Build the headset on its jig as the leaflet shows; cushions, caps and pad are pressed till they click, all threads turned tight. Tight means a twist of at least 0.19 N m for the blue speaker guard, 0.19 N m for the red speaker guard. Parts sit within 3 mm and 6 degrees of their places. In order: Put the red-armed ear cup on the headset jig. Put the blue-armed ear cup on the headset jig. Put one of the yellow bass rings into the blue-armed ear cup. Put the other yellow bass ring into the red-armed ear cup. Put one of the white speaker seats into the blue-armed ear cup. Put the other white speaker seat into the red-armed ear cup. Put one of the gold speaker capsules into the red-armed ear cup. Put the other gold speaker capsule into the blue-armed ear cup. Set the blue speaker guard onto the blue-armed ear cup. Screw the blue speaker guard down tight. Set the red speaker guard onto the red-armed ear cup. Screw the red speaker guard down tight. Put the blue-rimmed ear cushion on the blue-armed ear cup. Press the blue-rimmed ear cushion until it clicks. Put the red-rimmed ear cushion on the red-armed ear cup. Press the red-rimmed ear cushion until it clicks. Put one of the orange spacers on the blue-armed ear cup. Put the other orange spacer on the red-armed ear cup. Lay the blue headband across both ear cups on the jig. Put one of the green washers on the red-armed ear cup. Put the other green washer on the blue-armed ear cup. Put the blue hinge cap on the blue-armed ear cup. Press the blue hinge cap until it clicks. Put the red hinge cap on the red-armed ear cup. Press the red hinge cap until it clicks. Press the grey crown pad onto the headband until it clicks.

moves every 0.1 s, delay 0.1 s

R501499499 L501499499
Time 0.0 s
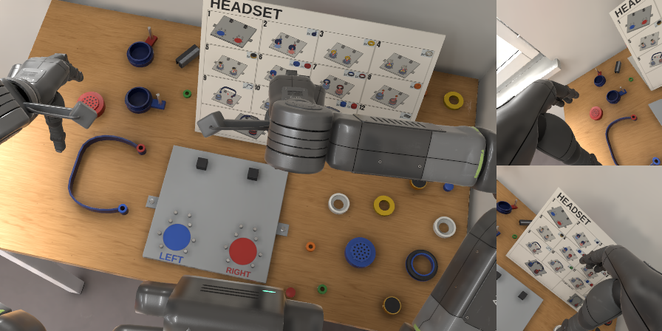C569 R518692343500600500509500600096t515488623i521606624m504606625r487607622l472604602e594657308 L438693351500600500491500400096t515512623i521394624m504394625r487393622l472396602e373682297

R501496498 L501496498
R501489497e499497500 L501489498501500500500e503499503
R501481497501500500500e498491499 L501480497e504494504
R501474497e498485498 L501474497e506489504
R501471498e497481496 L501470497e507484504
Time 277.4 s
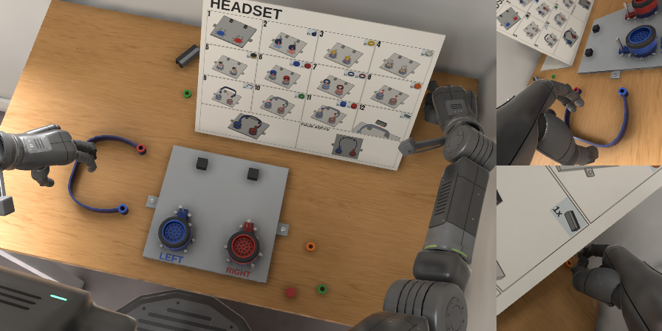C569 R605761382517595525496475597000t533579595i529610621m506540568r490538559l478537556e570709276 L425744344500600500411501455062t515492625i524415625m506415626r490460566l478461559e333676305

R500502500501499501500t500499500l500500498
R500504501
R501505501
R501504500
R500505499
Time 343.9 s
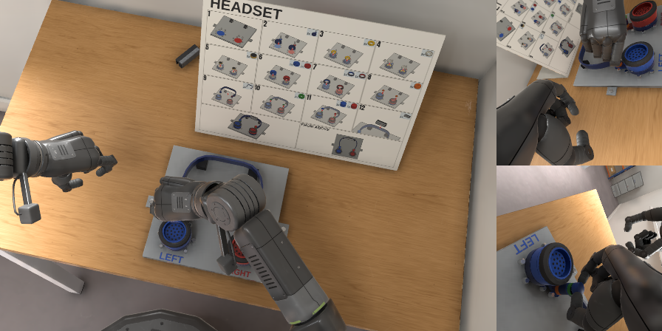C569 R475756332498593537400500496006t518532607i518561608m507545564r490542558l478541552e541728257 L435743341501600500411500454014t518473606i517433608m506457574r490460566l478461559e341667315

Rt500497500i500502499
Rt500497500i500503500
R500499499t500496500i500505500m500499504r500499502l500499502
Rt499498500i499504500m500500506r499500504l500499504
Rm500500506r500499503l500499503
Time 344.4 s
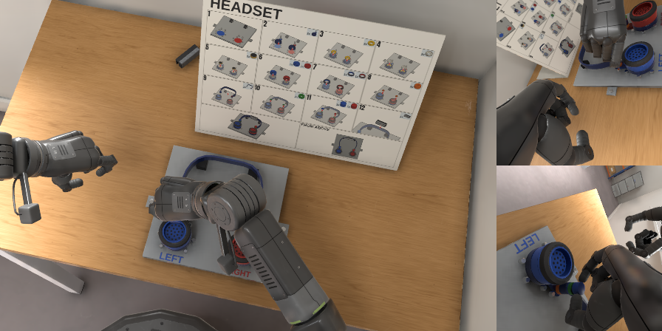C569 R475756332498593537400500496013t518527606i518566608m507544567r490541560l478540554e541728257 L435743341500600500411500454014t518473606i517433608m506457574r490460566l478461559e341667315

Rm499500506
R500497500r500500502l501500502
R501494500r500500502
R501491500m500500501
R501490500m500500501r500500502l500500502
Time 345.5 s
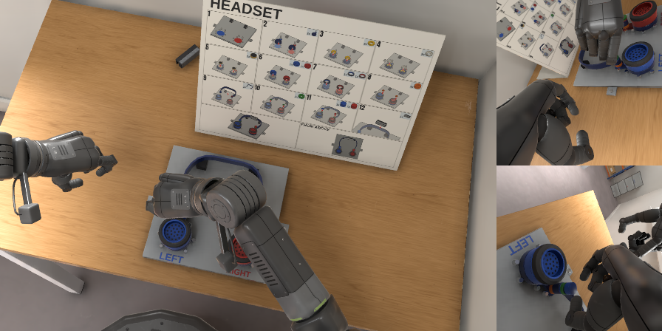C569 R475752333498593538400500496014t517527606i517567608m506543574r490540566l479539560e542727258 L435743341500600500411500454014t518473606i517433608m506457574r490460566l478461559e341667315

hold
Ri501495500
Rt500502500i500495500
Ri500495500
Rt499501500i500495500
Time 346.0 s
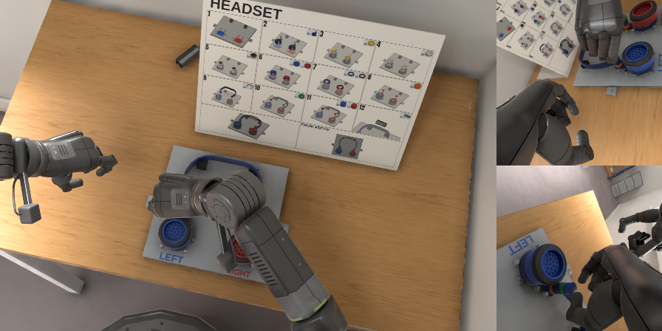C569 R475752333498593537400500496005t518532606i518560608m506543574r490540566l479539560e542727258 L435743341501600500411500454014t518473606i517433608m506457574r490460566l478461559e341667315

Rt500503500i501495500
Rt500504500i501495500
Rt500504500i501494500
Rt500503500i500495499
Rt500503500
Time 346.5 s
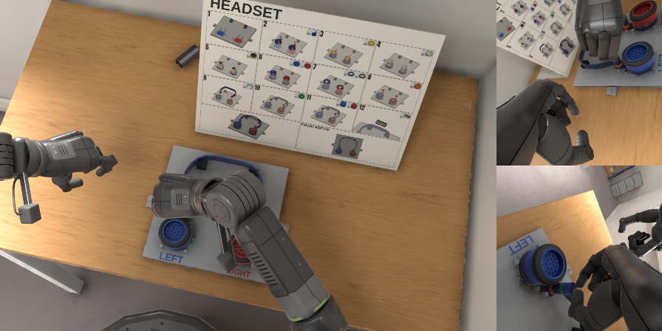C569 R475752333498593537400500496000t517537607i519552608m506543574r490540566l479539560e542727258 L435743341501600500411500454014t518473606i517433608m506457574r490460566l478461559e341667315

Rt500503500
R501500499t500504500i500499500
R501502499t500505500
R501505499t500501499i500499499
R500506499t501502498i501496498m500500499r500500499l500500499
R501508499t501505497i501494497m500500497r500500497l500500498
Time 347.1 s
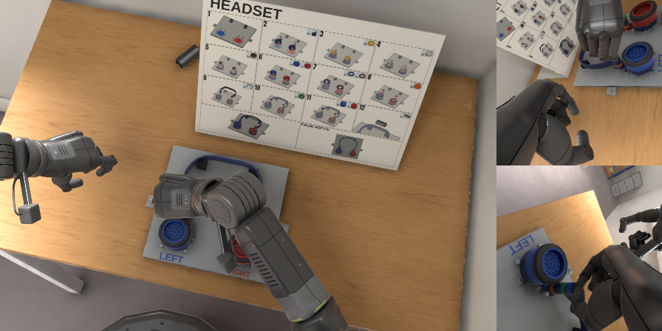C569 R475753333498593538400499496000t517540606i519552607m506543574r490540566l479539559e542727258 L435743341501600500411500454014t518473606i517433608m506457574r490460566l478461559e341667315

R501509499499500499500t502509496i502491496l501500497
R502511499t502509495m500500497r500500497
R502513499m500500497r500500497l501501498 L501500500
R503514499t501509496m500500497l500500498
R503517499m500500497r500500497l500500498
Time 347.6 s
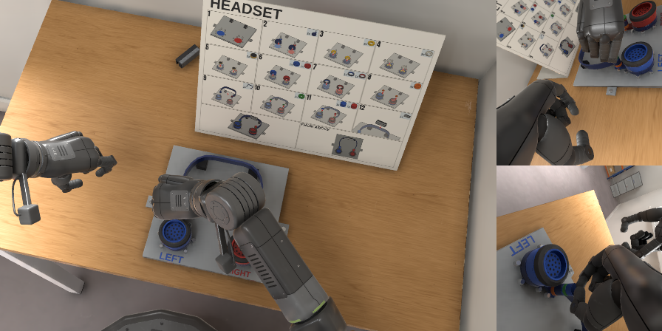C569 R474754333498592538400499496000t518540605i520550606m506544569r491540562l479540556e541727258 L435743340501600500411501454014t518473606i517433608m506457574r490460566l478461559e341667315

R503519499m500500497l500500498
R501500501500500500500m500500497r500500497l500501498
Rm500500497l500501498
Rm500500497r499501498l500501498
Rm500501498l500501498
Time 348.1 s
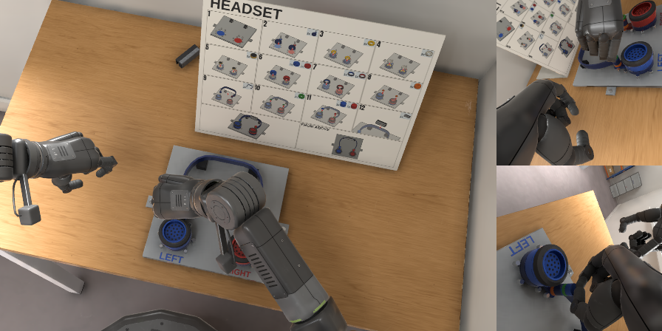C569 R474753333497593538400498496000t517540606i519550607m506544565r491540558l479541553e542727258 L435743341500600500411500454014t518473606i517433608m506457574r490460566l478461559e341667315

Rr499501499
Rm500501499r500501499
R501501500
R501493500496500499500t501505497i501496497m500500501r500501501l500500501
R501482500490500499500t500495500i499508500m500500504r500499504l501498503
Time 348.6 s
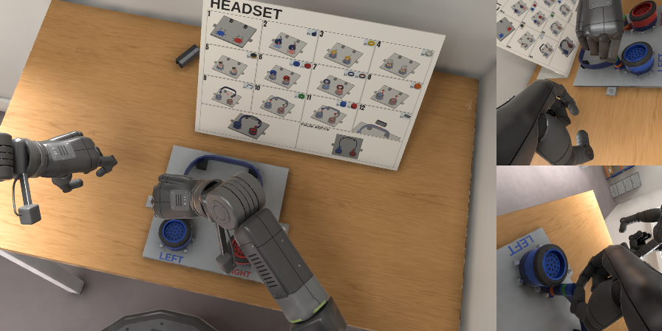C569 R474753333498593536400499496000t517540606i519550607m506545563r490542557l478542551e542727259 L435743341500600500411500454014t518473606i517433608m506457574r490460566l478461559e341667315

R504475490487504500500t500486501i498517501m500500507r500498509l501497505
R510475475486509500500t500484501i498518501m500499509l501498506
R514483462486513500500
R515492457486515500500t500495500i499505500m500499505l500500503
R515498459486515501500t500499500
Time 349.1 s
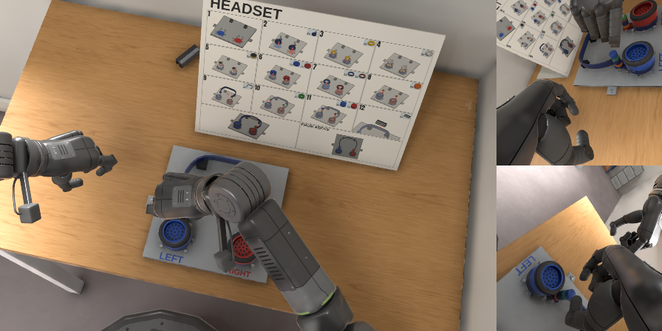C569 R479744319501599513401499512017t517524607i517569608m506544573r490540566l479539558e546725257 L435743341501600500411500454014t518473606i517433608m506457574r490460566l478461559e341667315

R514499466487513502500
R511499472490511501500t500501500i500499500
R508499476495509500500
R506499482499506500500e505502480
R505500488500504500500
